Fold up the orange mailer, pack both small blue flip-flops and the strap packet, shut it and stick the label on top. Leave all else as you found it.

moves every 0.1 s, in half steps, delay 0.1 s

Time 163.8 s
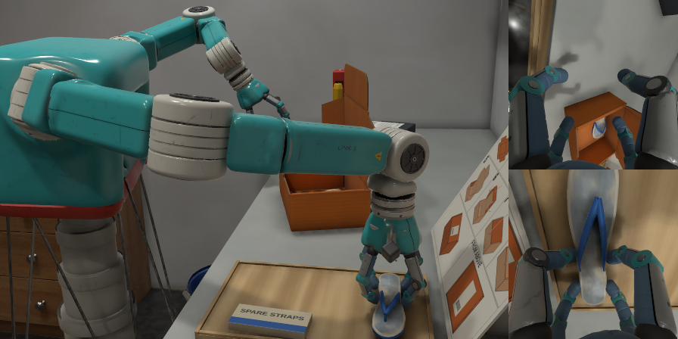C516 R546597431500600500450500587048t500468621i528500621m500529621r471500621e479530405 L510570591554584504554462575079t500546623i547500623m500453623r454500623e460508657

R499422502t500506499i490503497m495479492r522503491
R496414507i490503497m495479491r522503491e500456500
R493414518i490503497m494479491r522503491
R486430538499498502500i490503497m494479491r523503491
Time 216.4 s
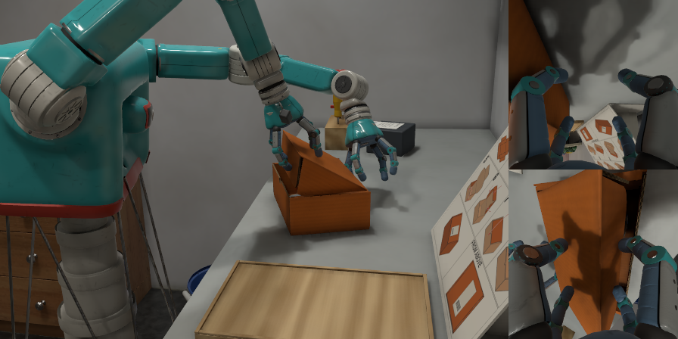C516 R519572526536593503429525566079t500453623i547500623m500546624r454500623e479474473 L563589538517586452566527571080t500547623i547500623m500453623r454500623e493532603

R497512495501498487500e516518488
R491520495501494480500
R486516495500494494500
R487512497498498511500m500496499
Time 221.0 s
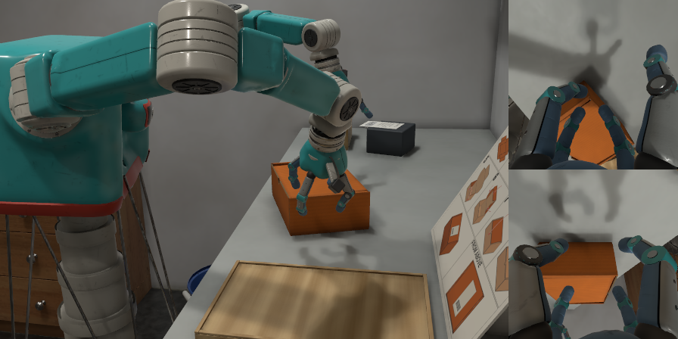C516 R526581486494589544422468553079t500454623i547500623m500546623r454500623e483507412 L549566575520598493595482526090t500580620i519500623m500476623r481500623e485507627

R497560519 L497492558533532489500
R492540527e520516523 L501494559532532488500
R484518531500508500500e510494519 L504498559532534488500
R475502534500516500500 L505498558532534488500
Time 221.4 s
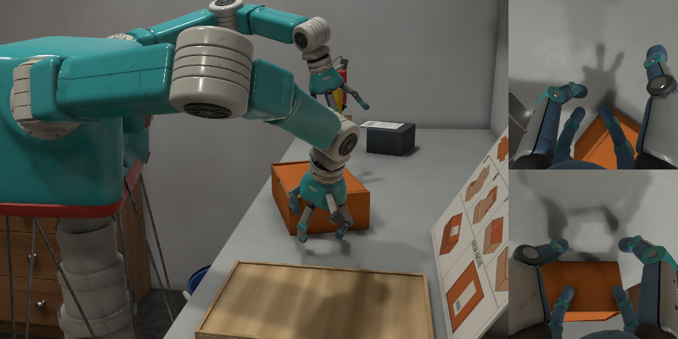C516 R525594490494589545422468553079t500454623i547500623m500546623r454500623e486514415 L548565588529595511596472496090t500580620i519500623m500476623r481500623e481503632

R470496540498522499500 L507498556532534488500
R466496545498526499500 L510498559533534489500
R464498551500528497500 L510500559532532491500
R464498554500528497500 L510500556530532489500
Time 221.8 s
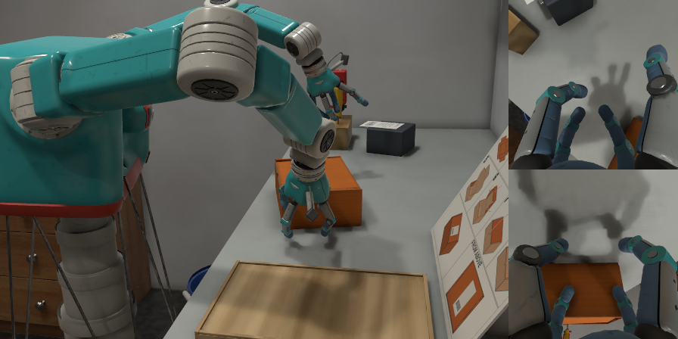C516 R519595499501589545431468565079t500454623i547500623m500546623r454500623e488508421 L550565602541588525588469464090t500580620i519500623m500476623r481500623e477502637

R467496553500526500500 L507500553529532488500
R469494550500526500500e510452580 L508500552529530488500
R472496544500524500500e507472559 L507500553529530488500
R474496539500520500500e508502528 L507500556530532489500e472498529
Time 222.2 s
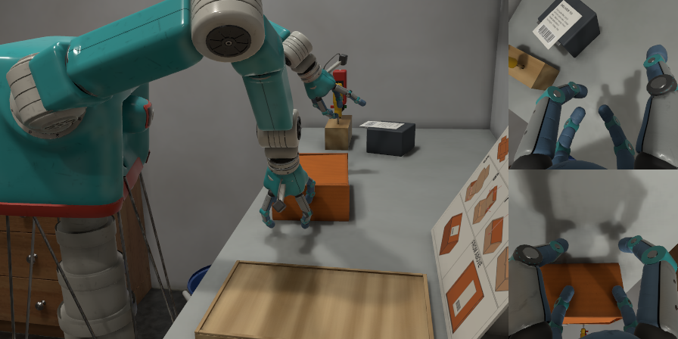C516 R512595510510589544444468577079t500454623i547500623m500546623r454500623e491496436 L553566614555577532573474437090t500580620i519500623m500476623r481500623e473502643

R481482513500512500500e500512484 L508500558530534489500e472500529
R486460483m500501500e487502448 L510498556530534489500
R491438474500502500500e475478446 L511500557529530488500
R497424482e469458462 L514502560526528488500
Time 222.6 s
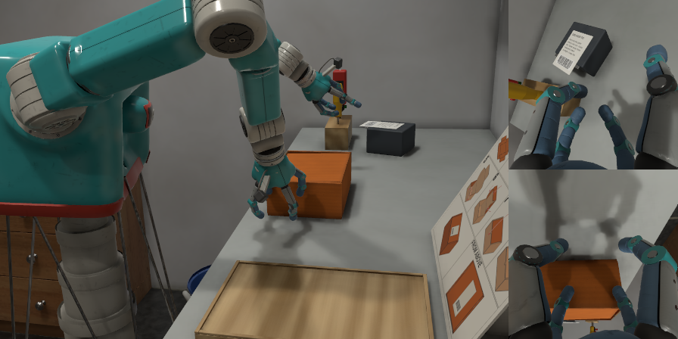C516 R508592514514589543452468582079t500454623i547500623m500546623r454500623e490496435 L555566625567566533556484418090t500580620i519500623m500476623r481500623e466502650

R516424490496500502500 L520508560522524490500
R536430495492500503500 L525512559518518492500e491510511
R552438498490500505500 L535516557511510494500e507510498
R561440500488500505500 L541520557505504494500e518516492
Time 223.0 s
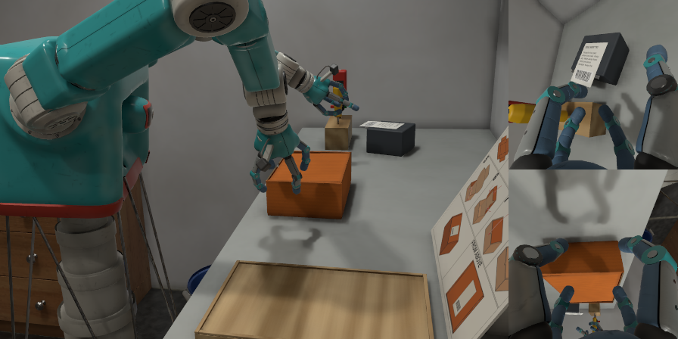C516 R512575510514591540453471583080t500454623i547500623m500547623r454500623e485489429 L560568640579553530536499407090t500580620i519500623m500476623r481500623e462505654

R565444501486500507500 L528516538501500496500
R567444502488498505500 L511502515
R567444500486498504500 L499498502
R564446500486500504500
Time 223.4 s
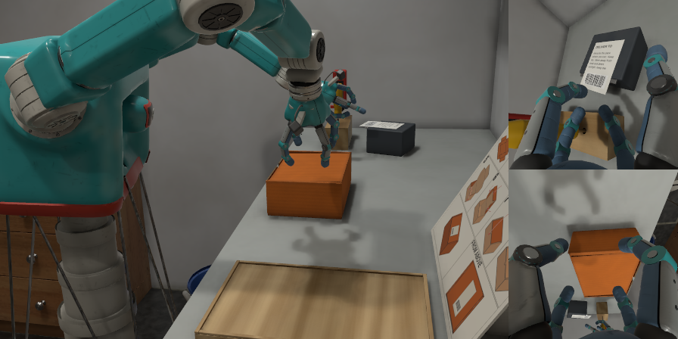C516 R526563510510595531453477585080t500454623i547500623m500547623r454500623e487489433 L567571648581550530535500406090t500580620i519500623m500476623r481500623e464507653

R543462503
R516484500497500500500
hold
hold
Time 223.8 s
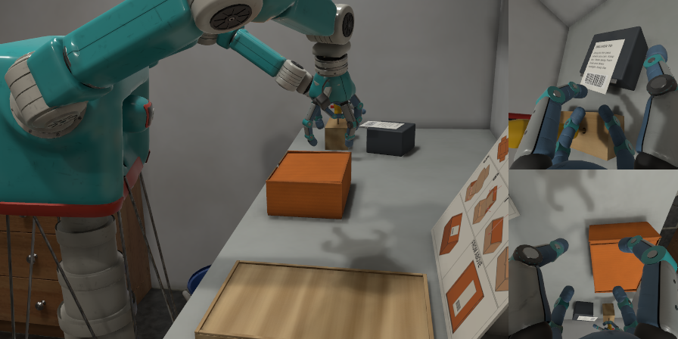C516 R536556510507597525454481587080t500454623i547500623m500547623r454500623e488489439 L567571648581550530535500406090t500580620i519500623m500476623r481500623e464507653

L506516502501500498500
L513538503501500496500
L514546505501498496500
L513542506
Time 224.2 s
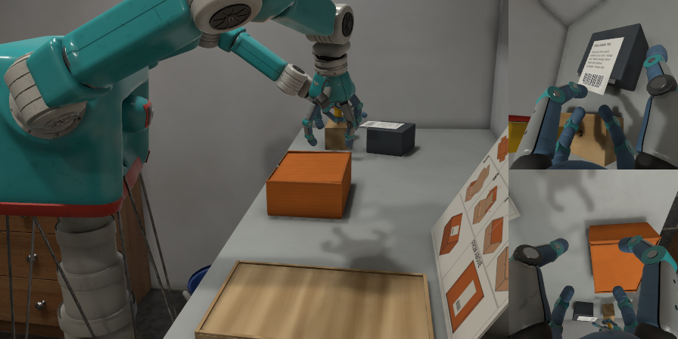C516 R536556509508597525454482587080t500454623i547500623m500547623r454500623e488489439 L568575649582549530535500406090t500580620i519500623m500476623r481500623e466511653

R497496500 L516530506501500498500
L518522507
L520514507500500497500
L520508507
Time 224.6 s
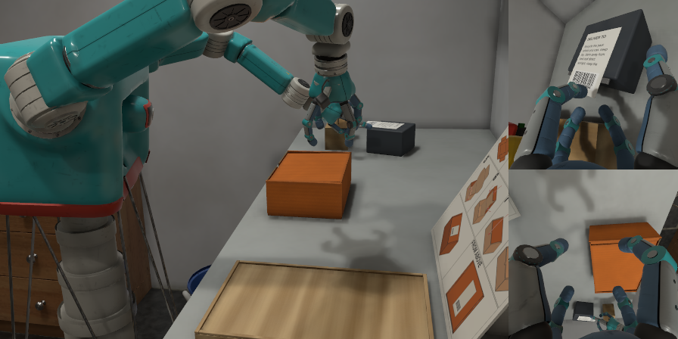C516 R535556510508597525454482587080t500454623i547500623m500547623r454500623e488489439 L571583650582548531536500407090t500580620i519500623m500476623r481500623e470517650

L519506509500500500500
L519504509
L510502504
hold
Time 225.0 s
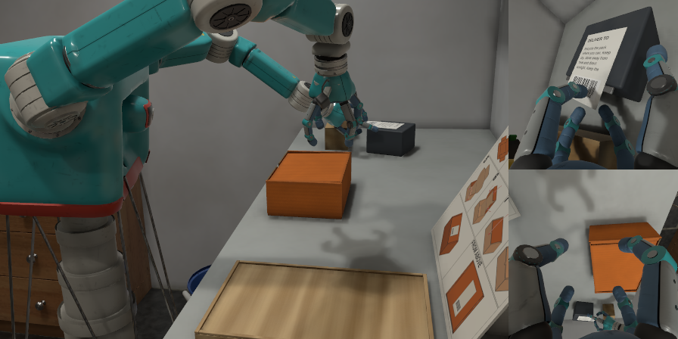C516 R535556510508597525454482587080t500454623i547500623m500547623r454500623e488489439 L576585652582547531536500407090t500580620i519500623m500476623r481500623e473520647

hold
Li493500500r507500500
Li491500499r508500500
Li491500498r508500499
Li489500496r510500497
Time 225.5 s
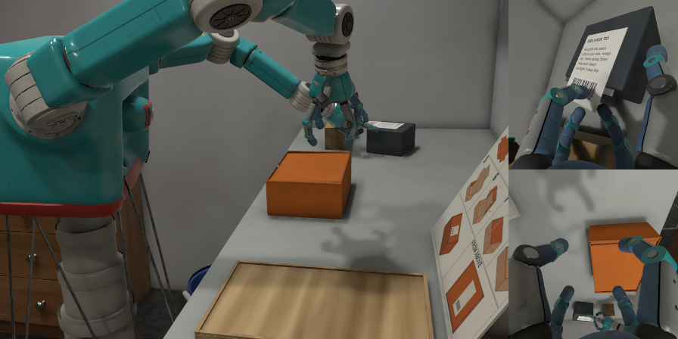C516 R535556510508597525454482587080t500454623i547500623m500547623r454500623e488489439 L577586652582547531536500407090t500580620i516500624m500476623r484500623e474520647

Li489500496r511500496
Lr510500496
Li493500497r508500496
Li489500494r511500494
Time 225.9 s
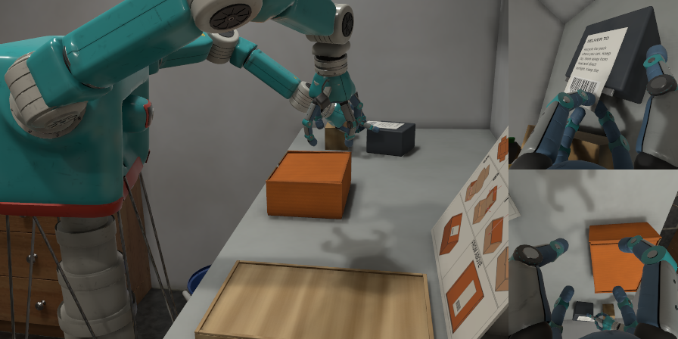C516 R535556510508597525454482587080t500454623i547500623m500547623r454500623e488489439 L577586652582547531536500407090t500580620i506500621m500476623r493500621e473520647

Li488500493r512500493
Li487500491
Lr513500491
Li487500491r513500491
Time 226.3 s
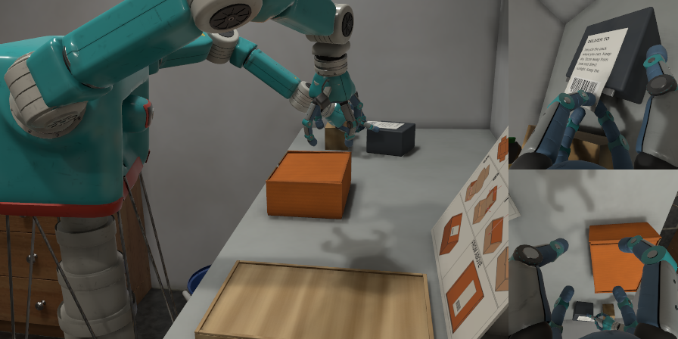C516 R535556510508597525454482587080t500454623i547500623m500547623r454500623e488489439 L577585652582547531536500407090t500580620i505500621m500476623r494500621e473520647

L497496500
L493486499
L487472499
L481458497
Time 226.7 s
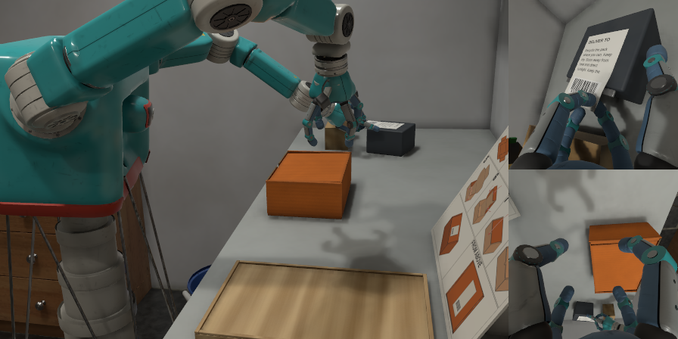C516 R536556510508597525454482587080t500454623i547500623m500547623r454500623e488489439 L577585652582547531536500407090t500580620i505500621m500476623r495500621e473520647

L478446494i495500498r505500498
L480444493i492500496r508500496
L479440490i489500494r510500495
L479438482i488500493r511500494
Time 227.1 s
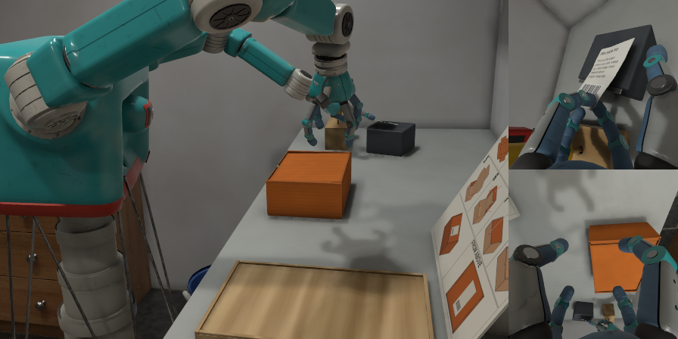C516 R535556510508597525454482587080t500454623i547500623m500547623r454500623e488489439 L573576651582547531536500407090t500580620i505500621m500476623r495500621e469512650

L480440474i487500491r512500493
L483446461r513500491
L487454451
L492470467
